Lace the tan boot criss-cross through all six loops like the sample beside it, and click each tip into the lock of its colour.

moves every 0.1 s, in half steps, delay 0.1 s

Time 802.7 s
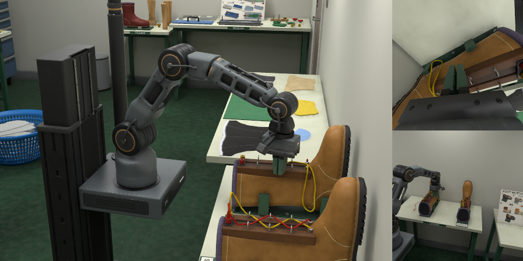C521 R564658586501600499413501549003e492585625

R498500500
R500498502
R505488511504500498500
R514478524510500497500
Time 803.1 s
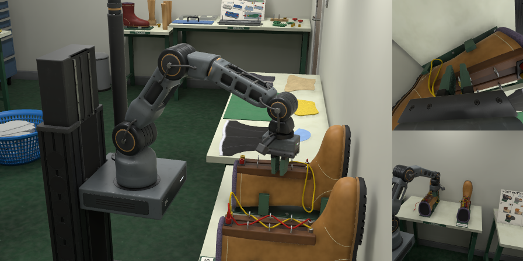C521 R564658587501600499413501549013e492585625

R522476539521500488500
R529480551532500481500
R525484549534500481500
R520490536528500485500
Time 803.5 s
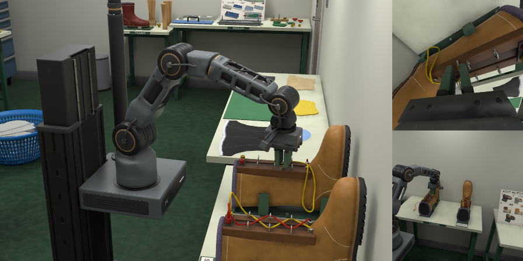C521 R569653596510598517413501549013e491584625

R512494519515500492500
R503498506506500497500
hold
hold
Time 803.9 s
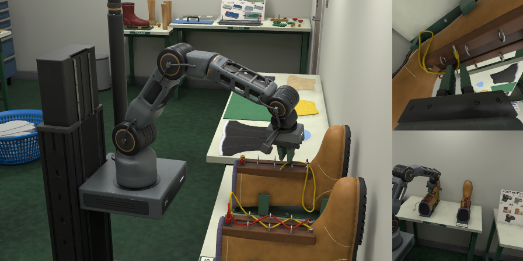C521 R572652599516595527413501549013e491584625

hold
R496504500511500493500
R494508497523500488500
R492512495526500487500
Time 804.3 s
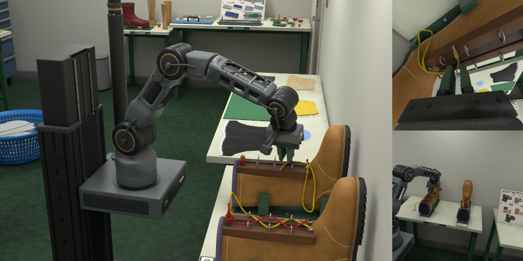C521 R571652599517594530413501549013e491584625

R494516497521500490500
R496514500
R500510500504500498500
R500504500
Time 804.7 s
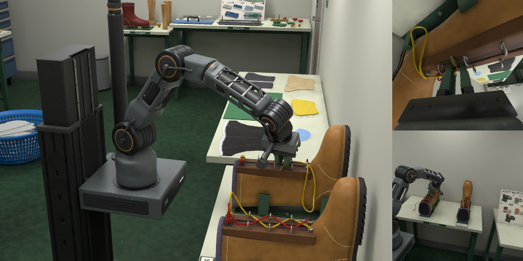C521 R570655599524587543413500549013e490585621

R500502500
hold
R500500500500498500487
hold
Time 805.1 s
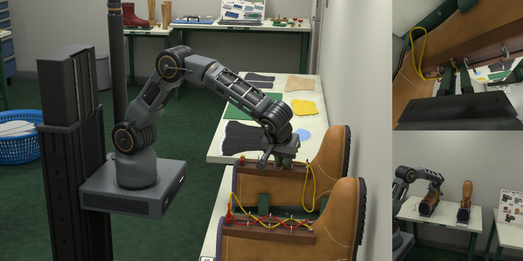C521 R570656599524587543413500549013e491585621

hold
hold
hold
hold
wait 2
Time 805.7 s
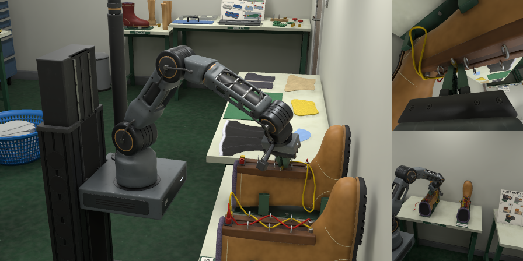C521 R570656599524587544413500549006e491585621

R499488490500508500500
R496476481500516500500
R495476471500526500500
R497484470500536500500
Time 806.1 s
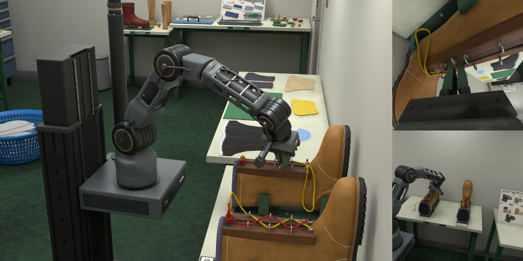C521 R570652596528587541417500556006e489585621

R501490474500544500500
R503494486498548498500
R508500505498548498500
R512504519500548500500
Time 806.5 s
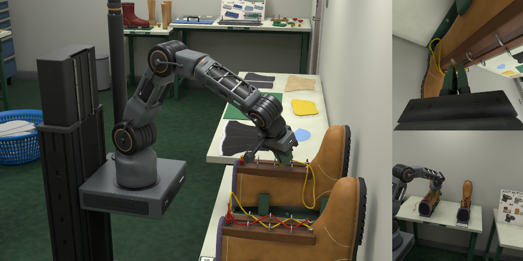C521 R570651592540587530440500580006e485582623

R513504528500546500500
R511506525500542500500
R506512517500532500500
R503518508500522500500
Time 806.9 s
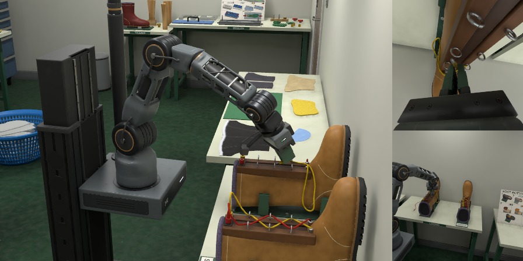C521 R572652597547587515468500595006e481579629

R502512504
R500504502
hold
hold
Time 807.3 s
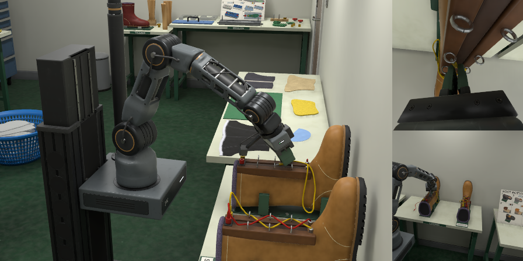C521 R573654597548587512475501597006e480578630

hold
R498500498502502500500
R494502495502504502500
R491504493500506504500
R489504493499510508500
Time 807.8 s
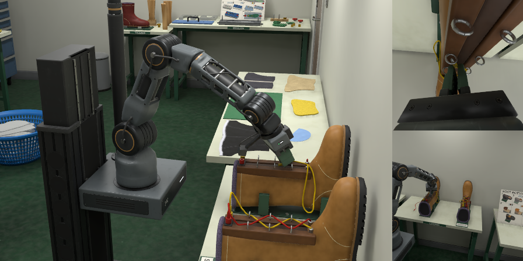C521 R572655597547587512476499597006e480578630

R487504491499518514500
R489504491498524522500
R493506491497530530500
R495508489499536532500
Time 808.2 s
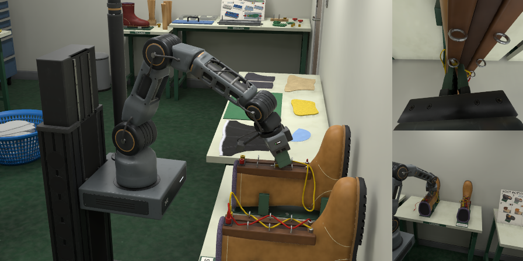C521 R569655595537593505491499600006e480578630

R497508492497532528500
R497504494498522520510
R498502498499512510507
hold
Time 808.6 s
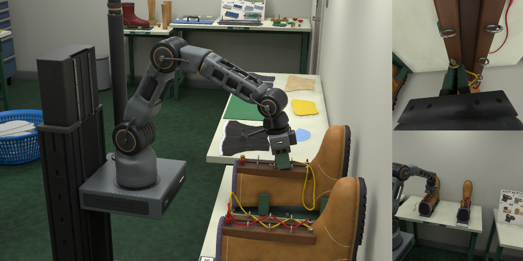C521 R569657593520598498511500599006e486581630

hold
hold
hold
hold
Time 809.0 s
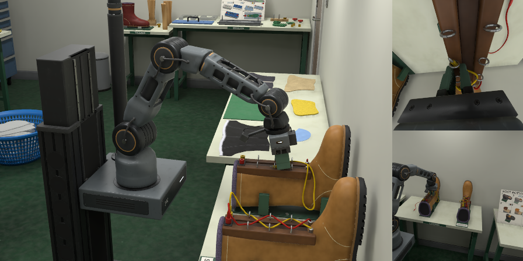C521 R568657593520598498512500599013e486581630

hold
R502488500500500502500
R502478500502500504509
R498476502501500506500
R490480501501500512500
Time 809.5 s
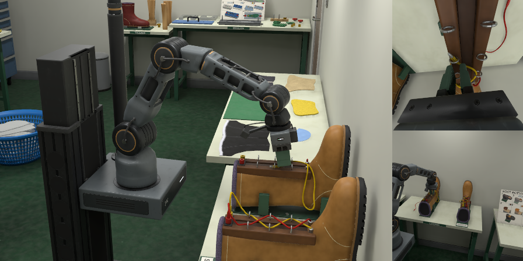C521 R568653594517599498511500599013e486581630

R476488501502500518500
R460498500504500523500
R448502501503500526500
R445504502501500526500
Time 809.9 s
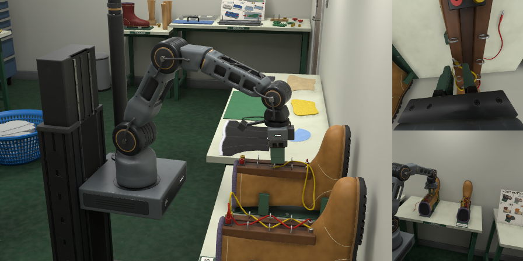C521 R562652594504600500511499599022e486581630

R462510502502500518500
R482514500501500510500
R496520500
R500524500500500502500
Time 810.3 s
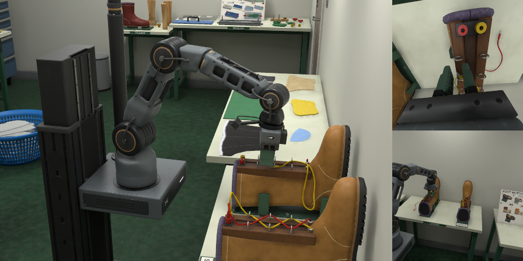C521 R555654594492600501511500599022e486581630

R500518500
R502508500
R502502500
hold
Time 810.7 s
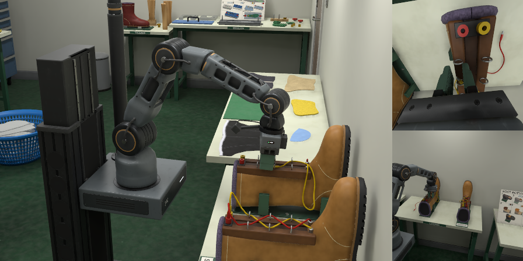C521 R556657594492600501511500599022e487581629

R500500500500500500478
hold
hold
hold
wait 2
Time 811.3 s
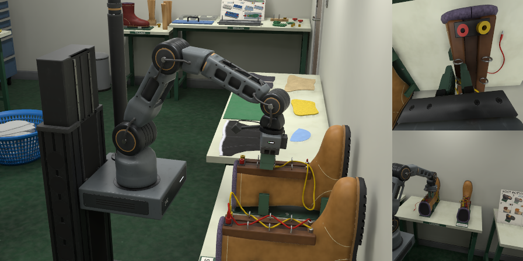C521 R556657594492600501511500599010e487581629

hold
hold
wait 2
R500498502503506512500
R500494504504514523500
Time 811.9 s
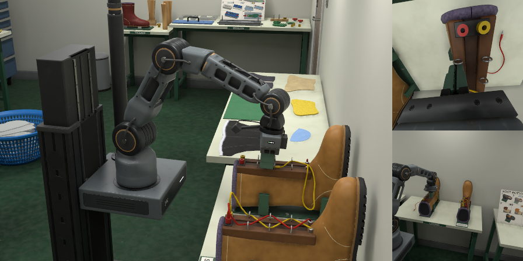C521 R556657594492600501511500599003e487581629

R501492506505520531500
R499488510507528533500
R497490514509536529500
R494490517508544523500
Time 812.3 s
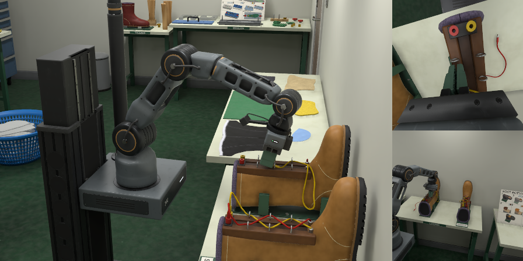C521 R556655596472596508526500597003e495586626

R492488521507552513500
R491488525504556504500
R495490532496554496500
R502494536489552491500
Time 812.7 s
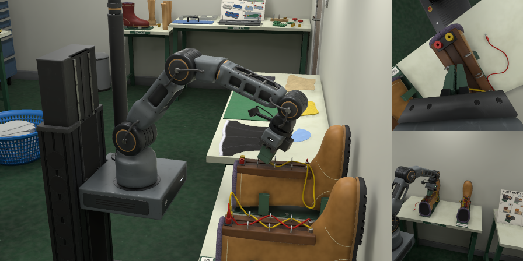C521 R554653600468592524559500581003e496588625

R506498539485552486500
R508498539483554486500
R508500541483552488500
R508504543481550490500
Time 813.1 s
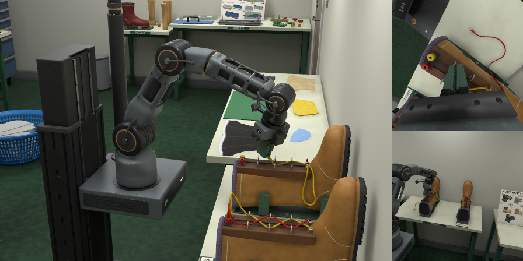C521 R555652608485596524586501552003e488582630

R508506543479548490500
R506506537479544492500
R506510517483528494500
R504516496484514496500
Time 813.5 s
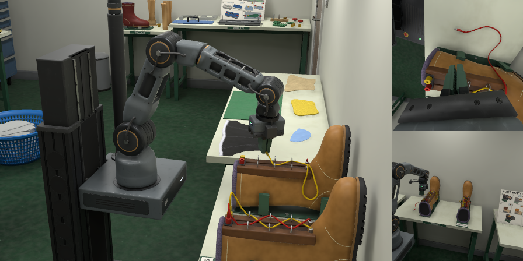C521 R557654617498599512598500519003e481578636

R504518484486506499500
R502516482488504499500
R501512488
R501508494498500500510
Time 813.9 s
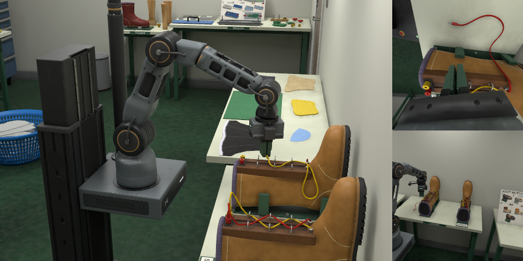C521 R557657615500600501599500511003e481577637

hold
hold
hold
hold
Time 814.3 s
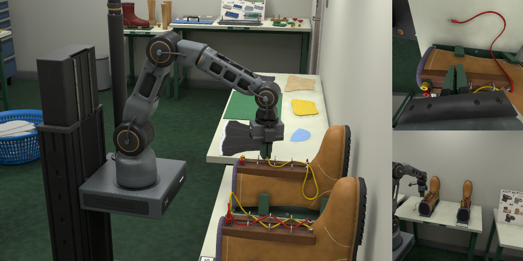C521 R558658614500600500599500511003e481578637

hold
R500498498
R501488488496500500500
R503476474490500499500
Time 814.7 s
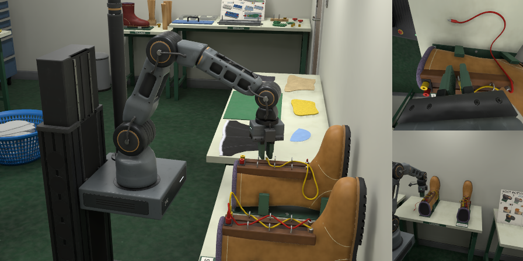C521 R558658614500600500599500511013e481578637

R505476456474500495500
R508480443462500494500
R508484447462500496500
R506490460470500497500
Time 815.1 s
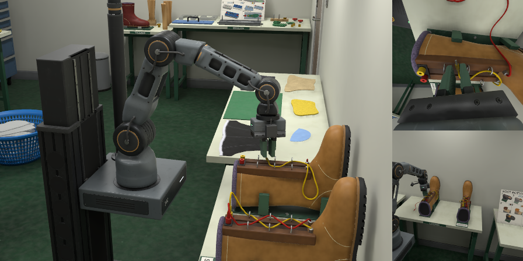C521 R559653604502598480599500511013e480577637

R504494480482500498500
R501498494
hold
hold
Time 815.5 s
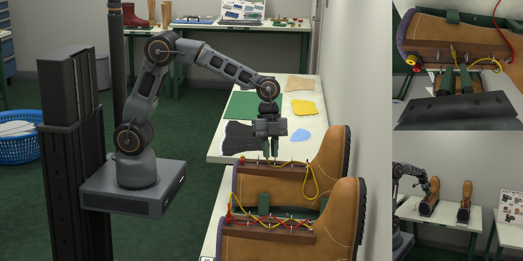C521 R559652600503595470599500511013e480577637

R500500500
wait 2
R500504502490500497500
R500506504480500496500
R499506506474500497500
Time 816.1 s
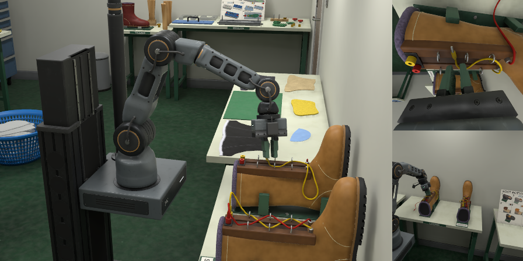C521 R559653600504594465599500511013e480577638

R499508506474500497500
R500510504480500496500
R500512502490500497500
R500510502
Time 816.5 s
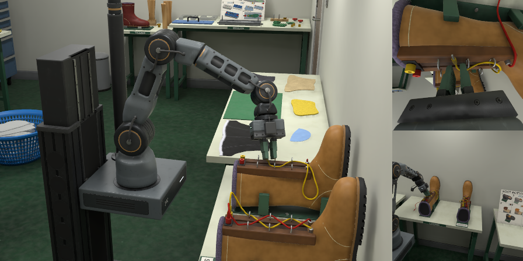C521 R559654601506587451599499512013e479577640

R502506502
hold
R500502500
R502502500500500500487
hold
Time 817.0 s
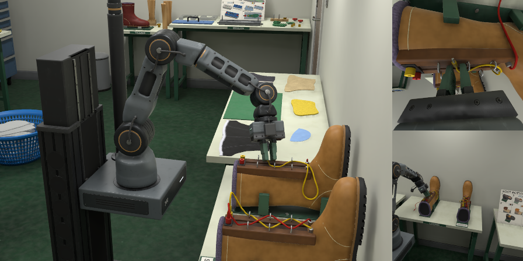C521 R559656602506586450599499512013e480577640

hold
hold
R500500500
hold
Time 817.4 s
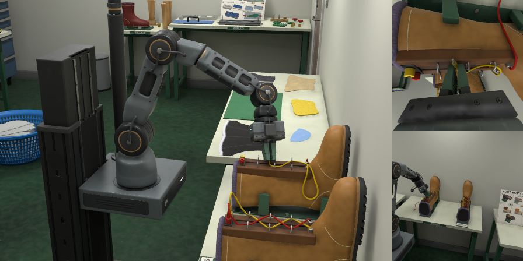C521 R559656602506586450599499512006e480577640

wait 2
R499488508500494500500
R500476516500486500500
R501474526500472500500
R503484528500462502500
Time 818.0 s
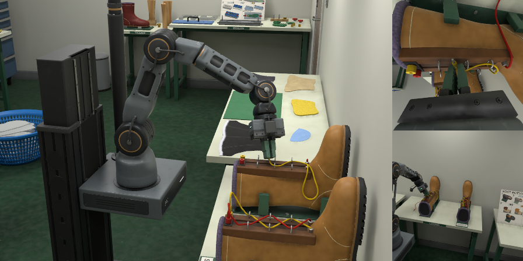C521 R559653603509586450599499516006e478576641

R504490521500456502500
R505496509500452500500
R503500490500452500500
R503504476500452500500
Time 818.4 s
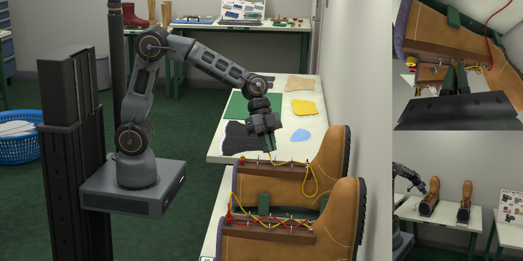C521 R560651608523586455589500546006e471574642

R501504472500454500500
R501506474498458500500
R500512482498468500500
R501516488498480500500
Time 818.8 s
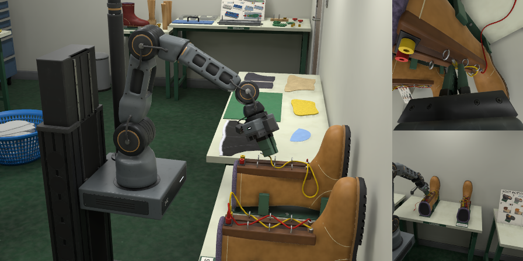C521 R560652602537586466568500573006e468574641

R498512496500490500500
hold
R500500500
hold
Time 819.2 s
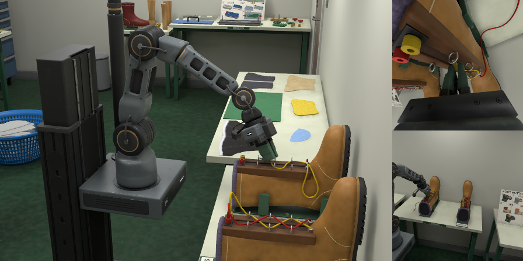C521 R560654601541586469561500579006e468574640

hold
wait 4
R500502502
hold
hold
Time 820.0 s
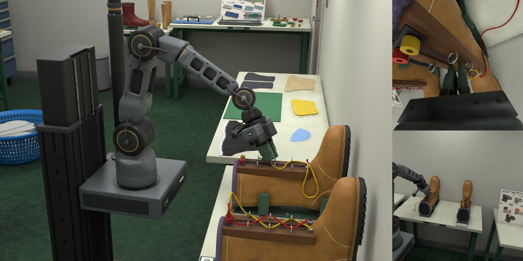C521 R560654601540586469561500579006e468574640

hold
R498500504500498504500
R493502509501496506500
R491502511503494506500
R491502511505490507500
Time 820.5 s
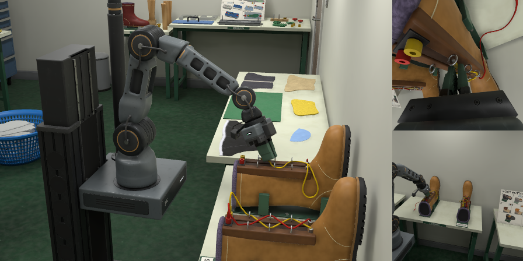C521 R560655603538587471559501580006e468574641

R491504511507484513500
R491506511508476521500
R495508512511468527500
R501508510515464530500
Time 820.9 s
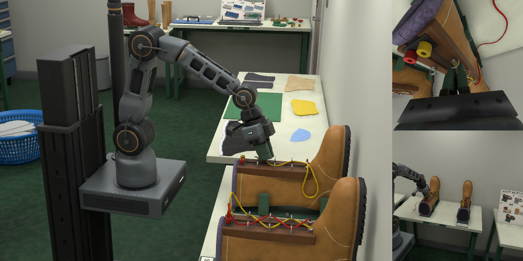C521 R558656605532593480547503588006e468574640

R501508506513470526500
R500504504510478519510
R498502502505488511507
hold
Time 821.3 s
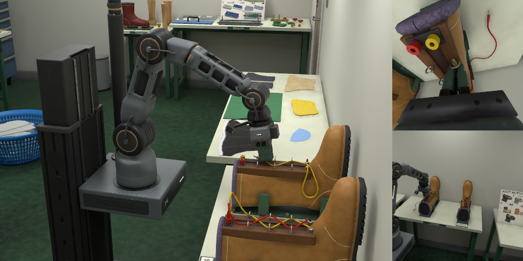C521 R558657606518598495528500596006e475576637

hold
hold
hold
hold
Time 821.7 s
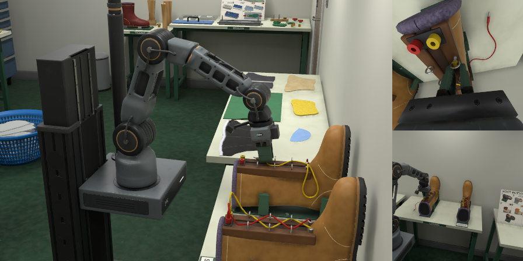C521 R558657606518598494528500596013e475576637

hold
R502488500
R502478500502502502503
R498474500503506506500
R492480501505512511500
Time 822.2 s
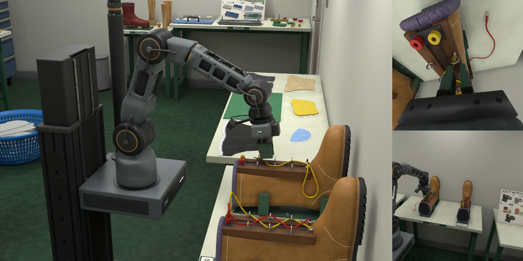C521 R558654606517598495529500596013e475575637

R477490508506518517500
R462498516508522521500
R454502521510524523500
R451504523510524523500
